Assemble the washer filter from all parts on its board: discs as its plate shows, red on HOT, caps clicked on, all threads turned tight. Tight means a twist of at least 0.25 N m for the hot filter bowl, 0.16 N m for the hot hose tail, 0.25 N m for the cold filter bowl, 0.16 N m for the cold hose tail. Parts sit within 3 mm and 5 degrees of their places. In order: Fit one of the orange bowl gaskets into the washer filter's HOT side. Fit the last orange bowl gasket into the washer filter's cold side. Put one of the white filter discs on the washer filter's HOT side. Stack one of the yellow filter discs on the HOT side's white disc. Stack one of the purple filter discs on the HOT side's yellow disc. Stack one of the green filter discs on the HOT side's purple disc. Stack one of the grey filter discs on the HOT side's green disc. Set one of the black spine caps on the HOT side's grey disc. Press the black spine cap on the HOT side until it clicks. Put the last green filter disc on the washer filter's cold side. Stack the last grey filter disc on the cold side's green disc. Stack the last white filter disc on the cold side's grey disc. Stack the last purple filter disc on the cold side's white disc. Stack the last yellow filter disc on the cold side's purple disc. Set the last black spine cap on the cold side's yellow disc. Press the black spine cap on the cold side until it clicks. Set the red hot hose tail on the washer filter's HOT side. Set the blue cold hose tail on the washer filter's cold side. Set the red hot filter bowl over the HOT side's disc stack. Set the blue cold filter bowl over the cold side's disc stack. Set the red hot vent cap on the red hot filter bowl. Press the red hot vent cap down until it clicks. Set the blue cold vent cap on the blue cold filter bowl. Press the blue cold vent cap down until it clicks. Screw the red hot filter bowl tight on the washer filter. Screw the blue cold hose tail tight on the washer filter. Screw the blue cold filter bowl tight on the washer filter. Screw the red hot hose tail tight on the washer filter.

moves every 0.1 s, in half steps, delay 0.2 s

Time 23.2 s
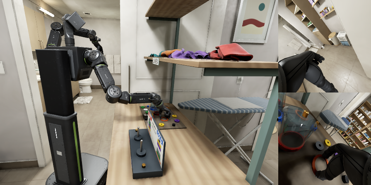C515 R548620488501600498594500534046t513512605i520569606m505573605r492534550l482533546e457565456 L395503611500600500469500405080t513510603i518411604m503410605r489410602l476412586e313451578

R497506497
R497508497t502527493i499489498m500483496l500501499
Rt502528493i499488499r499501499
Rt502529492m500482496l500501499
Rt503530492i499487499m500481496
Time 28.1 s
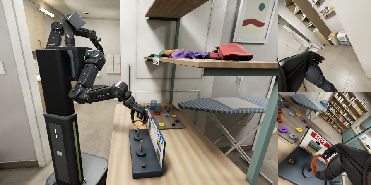C515 R498590414500600500600500500046t513512605i520569606m504572605r491536547l482535543e409563442 L395503611500600500469500405080t513510603i518411604m503410605r489410602l476412586e313451578

R497562501e510532531
R498564499
R498562499
R498552499
R497538501
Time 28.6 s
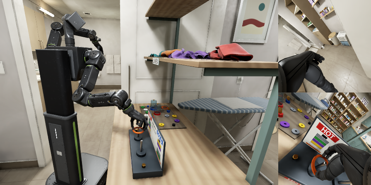C515 R498602414500600500600500500046t513512605i520569606m504572605r491536547l482535543e411569448 L395503611500600500469500405080t513510603i518411604m503410605r489410602l476412586e313451578

R499526502
R499516502
R498512499
R498508499
hold
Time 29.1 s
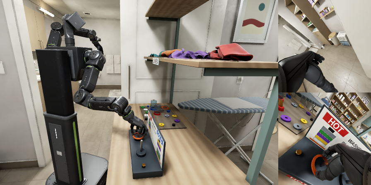C515 R498609414500600500600500500046t513512605i520569606m504572605r491536547l482535543e412570450 L395503611500600500469500405080t513510603i518411604m503410605r489410602l476412586e313451578

Ri500498500m501493499
hold
Rt501515497
hold
hold
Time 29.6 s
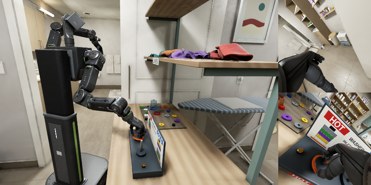C515 R497610414500600500600500500031t513517604i519562605m505560603r491536547l482535543e411570450 L395503611500600500469500405080t513510603i518411604m503410605r489410602l476412586e313451578

R502500501500500500500
hold
hold
hold
R504500499
hold
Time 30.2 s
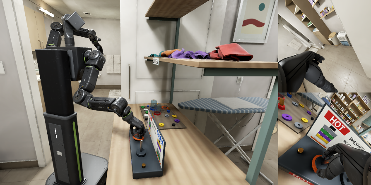C515 R496610414499600500600501499030t513518604i519562605m505560603r491536547l482535543e411570450 L395503611500600500469500405080t513510603i518411604m503410605r489410602l476412586e313451578

R507502498t501512497i500501500m500501500l500500501
R514502496501500498500t500502499i500505500m500506501r500500501l501498502
R517506495t499492500i500509500m500511502r500499504l501499504
R514510496t499490500i500510500m500512502r500498505l501498506
R510512497t499491500m500508501
R503510499499500497500
R498506499t500498500r500500502
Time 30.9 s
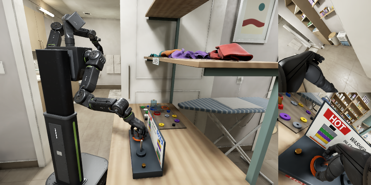C515 R499612413500600500600500499053t512506604i519572605m505572605r491534552l482532549e413570449 L396503611500600500469500405080t513510603i518411604m503410605r489410602l476412586e313451578

Rl500500501
Rr500500502
Rt500501500
R500500500r500500501
Rr500500501
Rt500498500i500502500m500503500
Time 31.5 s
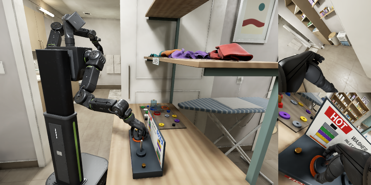C515 R499612413501600500600499499054t512506604i519573605m505573605r492534555l482532550e413571450 L396503611500600500469500405080t513510603i518411604m503410605r489410602l476412586e313451578

Rt500492500i500508500m500508500
R498496499500498500500t500490500i500509500m500509500
R497488501m500507500
R497474503
R490454511500494500500e491496497
R484436522500490500500e493506508
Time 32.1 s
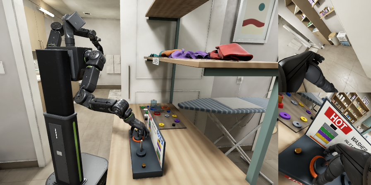C515 R499610414500600500600500500074t512496604i520582605m505582605r492534555l482532550e412570450 L395503611500600500469500405080t513510603i518411604m503410605r489410602l476412586e313451578

R475422548500480500500e497522528
R469418576500472500500e490524535
R472424605500464500500e474510521
R481436622502460501500e464490500
R495450636502460501500e469482487
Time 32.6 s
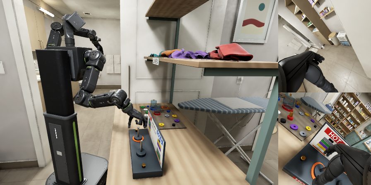C515 R494596426501600499599499516074t512496604i520582605m505583605r492534555l482532550e410573454 L395503611500600500469500405080t513510603i518411604m503410605r489410602l476412586e313451578

R508460642502462501500e482480479
R522470645502464501500e497474467
R533476645502464501500e513464450
R541482643502466501500e534454438
R548488642502468501500e556446430
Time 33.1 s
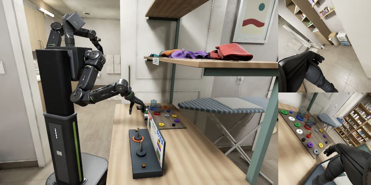C515 R497589451501600499592500538074t512496604i520582605m505583605r492534555l482532550e407568449 L395503611500600500469500405080t513510603i518411604m503410605r489410602l476412586e313451578

R555492640503472499500e580452439
R560494637503474499500e602456451
R566498635502474501500e619474475
R571500632502474501500
R576502630502476501500
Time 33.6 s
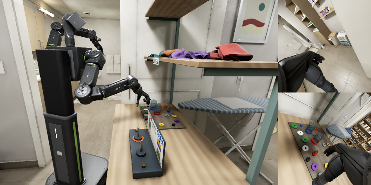C515 R508587478501600499583500556074t512496604i520582605m505583605r492534555l482532550e423560438 L395503611500600500469500405080t513510603i518411604m503410605r489410602l476412586e313451578

R579502627503478499500
R584504624501480498500
R587506623501480498500
R590510620501480498500
R590514618501480498500
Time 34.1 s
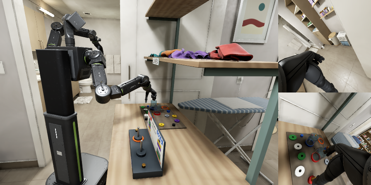C515 R524588503500600500574500568074t512496604i520582605m505583605r492534555l482532550e449561445 L396503611500600500469500405080t513510603i518411604m503410605r489410602l476412586e313451578

R592518614501480498500
R595524611501480498500
R596530607501482498500
R597538604501482498500
R596550597501482496500
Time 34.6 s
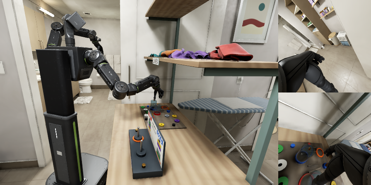C515 R542593527499600500563501577074t512496604i520582605m505583605r492534555l482532550e472557462 L396503611500600500469500405080t513510603i518411604m503410605r489410602l476412586e313451578

R591560585501482496500
R575568566501484496500
R556570547501486496500
R534562529499490496500
R516550514499492497500
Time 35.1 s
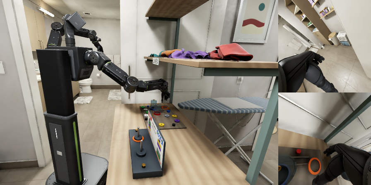C515 R559605543499600500553500585074t512496604i520582605m505583605r492534555l482532550e485553485 L396503612500600500469500405080t513510603i518411604m503410605r489410602l476412586e313451578

R507532505
R500520500
R498510499501498498500
hold
hold
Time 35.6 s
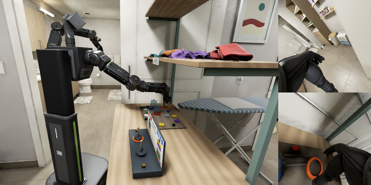C515 R561613545500600500550500586074t512496604i520582605m505583605r492534555l482532550e486553494 L396503611500600500469500405080t513510603i518411604m503410605r489410602l476412586e313451578

hold
hold
hold
hold
R495496496
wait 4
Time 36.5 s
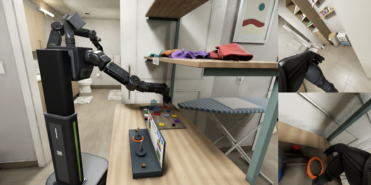C515 R561613545501600500550500587074t512496604i520582605m505583605r492534555l482532550e486553493 L396503611500600500469500405080t513510603i518411604m503410605r489410602l476412586e313451578

R497510497501500504500
R497524497503502510500
R499534496504502514500
R499534497504500514500
R496524499502500511500
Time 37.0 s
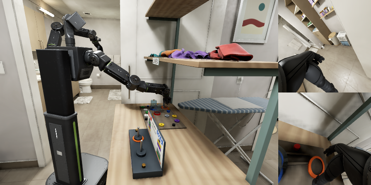C515 R561616545496600501550501586074t512496604i520582605m505583605r492534555l482532550e487552498 L396503611500600500469500405080t513510603i518411604m503410605r489410602l476412586e313451578

R492512499501500509500e525442568
R492504499e518454546
Re513468530
hold
R494496498
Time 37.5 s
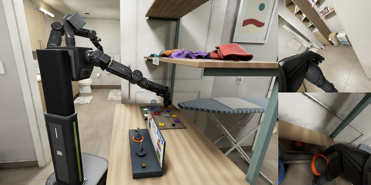C515 R561620545490600503550503586074t512496604i520582605m505583605r492534555l482532550e491543509 L396503611500600500469500405080t513510603i518411604m503410605r489410602l476412586e313451578

hold
hold
hold
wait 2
R496500499497498497500e489528482
R492504499495496496500e482546466
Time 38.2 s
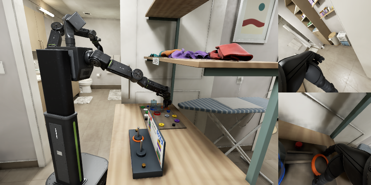C515 R561620545490599502550503586074t512496604i520582605m505583605r492534555l482532550e491542510 L396503611500600500469500405080t513510603i518411604m503410605r489410602l476412586e313451578

R489504501495496496500e482546466
R489502501e488526479
Re494510492
hold
hold
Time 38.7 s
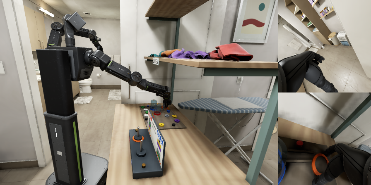C515 R561620545492600500549504587074t512496604i520582605m505583605r492534555l482532550e489548505 L396502611500600500469500405080t513510603i518411604m503410605r489410602l476412586e313451578

hold
Rt500506500i500494500m501494500
R494500498
hold
Rt500505500i500495500m501494501
Rt500505500i500494500m501494501
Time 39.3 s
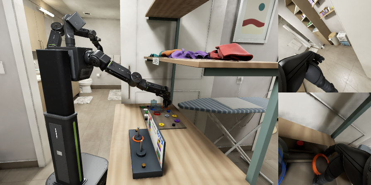C515 R561620545493600500549504587066t513501604i519577605m505582604r492534555l482532550e489548505 L396503611500600500469500405080t513510603i518411604m503410605r489410602l476412586e313451578

Rt500505500
Rt501500500i501500500
hold
hold
hold
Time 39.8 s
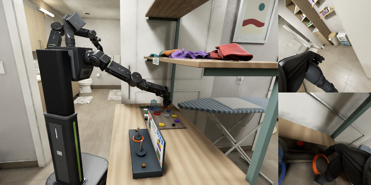C515 R561620545493600500549504587063t513502604i521575605m505580605r492534555l482532550e489548505 L396503611500600500469500405080t513510603i518411604m503410605r489410602l476412586e313451578

Rt500506500i499496500m500497500
Rt500513500i499493500m500494500r500500498l500501498
Rt500517499i499491500m500491500l501500498
Rt500515500i499491500r500500498
Rt501515499i499488500m500490500r500500498l501501498
Rt502515499i499486500r500500498l501500498
Rr500500498
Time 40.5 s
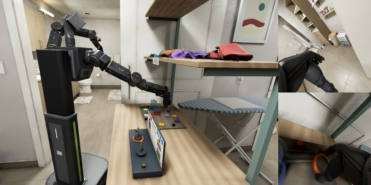C515 R561620545493600500549504587057t512507604i520575605m505577605r492534553l483533548e489548505 L396503611500600500469500405080t513510603i518411604m503410605r489410602l476412586e313451578

Rr500500498l500500498
hold
Rr500500498l500500498
hold
Rr500501498l500501499
R495498496
R497492497501502498500
R495486496499502497500
R497476497500502494500t503516499m500494500r500501499l500501499
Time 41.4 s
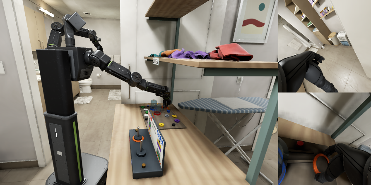C515 R561620545492600500549504587056t512506604i521575605m505576605r492535548l482534544e488549504 L396503611500600500469500405080t513510603i518411604m503410605r489410602l476412586e313451578

R494464498499500491500
R494456500499500489500
R492448497501500490500
R488440492501504492500
R482432483501508496500
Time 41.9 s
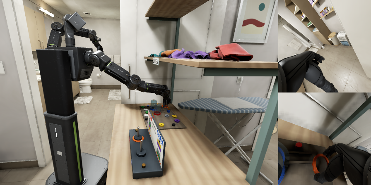C515 R561615545497600499550502587056t514505604i521574605m505575605r492536547l482535543e486553493 L396503611500600500469500405080t513510603i518411604m503410605r489410602l476412586e312451578

R466426463501514498500
R449424440502516501500e470498386
R431426419502518501500t500517499i498488500m500496500
R421432403502520501500
R416440393500520500500
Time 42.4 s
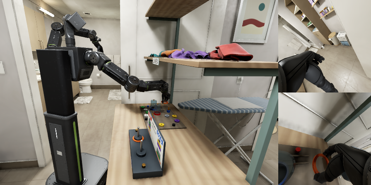C515 R555602539500600500556500583056t514505604i521574605m505575605r492536547l482535543e482553473 L396503612500600500469500405080t513510603i518411604m503410605r489410602l476412586e313451578

R417446386500522500500
R415452384497522501500
R415456379499524502500
R415460378499524502500
R416464376499526502500
